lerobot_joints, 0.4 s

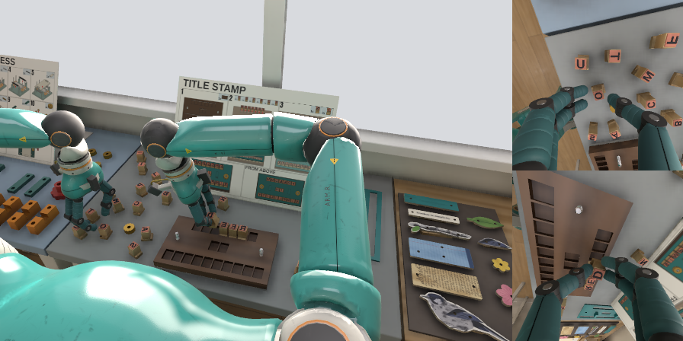R joints 131 29 -81 100 -86 99 -101, 430 41 878, 17 -23 -96, 93 36 8, 12, tips 0 -15 145, 12 13 146, -12 15 147. L joints 135 101 -103 136 -79 79 45, 374 291 862, 0 0 -100, 97 -24 0, 28, tips 0 23 145, 12 -22 146, -12 -22 147. Torso joints 354. Base. Camera -77 -196 1451, 76 19 -63, 25 -97 1
{"right_j1.pos": 130.7, "right_j2.pos": 28.5, "right_j3.pos": -81.1, "right_j4.pos": 100.2, "right_j5.pos": -85.8, "right_j6.pos": 98.6, "right_j7.pos": -101.3, "right_grip.pos": 10, "right_thumb_x.pos": 0.0, "right_thumb_y.pos": -15.1, "right_thumb_z.pos": 145.4, "right_index_x.pos": 11.5, "right_index_y.pos": 13.2, "right_index_z.pos": 145.6, "right_middle_x.pos": -11.5, "right_middle_y.pos": 14.9, "right_middle_z.pos": 146.9, "left_j1.pos": 135.1, "left_j2.pos": 101.3, "left_j3.pos": -103.4, "left_j4.pos": 135.9, "left_j5.pos": -78.7, "left_j6.pos": 78.5, "left_j7.pos": 45.1, "left_grip.pos": 22, "left_thumb_x.pos": 0.0, "left_thumb_y.pos": 22.9, "left_thumb_z.pos": 145.4, "left_index_x.pos": 11.5, "left_index_y.pos": -21.7, "left_index_z.pos": 146.2, "left_middle_x.pos": -11.5, "left_middle_y.pos": -22.1, "left_middle_z.pos": 146.8, "t1.pos": 354.0, "forward.pos": 0.0, "left.pos": 0.0, "turn_left.pos": 0.0}

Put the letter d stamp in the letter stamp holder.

{"right_j1.pos": 129.8, "right_j2.pos": 27.9, "right_j3.pos": -82.0, "right_j4.pos": 100.3, "right_j5.pos": -87.1, "right_j6.pos": 97.9, "right_j7.pos": -100.8, "right_grip.pos": 8, "right_thumb_x.pos": 0.0, "right_thumb_y.pos": -13.3, "right_thumb_z.pos": 144.8, "right_index_x.pos": 11.5, "right_index_y.pos": 14.1, "right_index_z.pos": 146.6, "right_middle_x.pos": -11.5, "right_middle_y.pos": 12.9, "right_middle_z.pos": 145.9, "left_j1.pos": 135.1, "left_j2.pos": 101.3, "left_j3.pos": -103.4, "left_j4.pos": 135.9, "left_j5.pos": -78.7, "left_j6.pos": 78.5, "left_j7.pos": 45.1, "left_grip.pos": 22, "left_thumb_x.pos": 0.0, "left_thumb_y.pos": 23.5, "left_thumb_z.pos": 145.4, "left_index_x.pos": 11.5, "left_index_y.pos": -21.8, "left_index_z.pos": 146.2, "left_middle_x.pos": -11.5, "left_middle_y.pos": -21.8, "left_middle_z.pos": 146.1, "t1.pos": 354.1, "forward.pos": 0.0, "left.pos": 0.1, "turn_left.pos": 0.0}
